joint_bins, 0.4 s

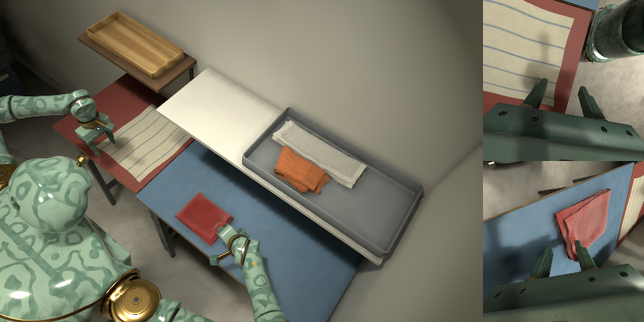R joints 91 76 -103 125 -103 42 -142, 439 -225 825, 25 56 -79, 3 81 58, 43. L joints 83 76 -74 123 -120 102 -77, 414 317 881, -2 -15 -99, -100 2 1, 60. Torso joints 235. Base. Camera 96 -479 1960, 45 29 -84, 60 -80 5

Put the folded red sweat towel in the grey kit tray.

171 82 115 130 85 217 156 128 129 128 129 129 128 129 128 139 127 128 128 128
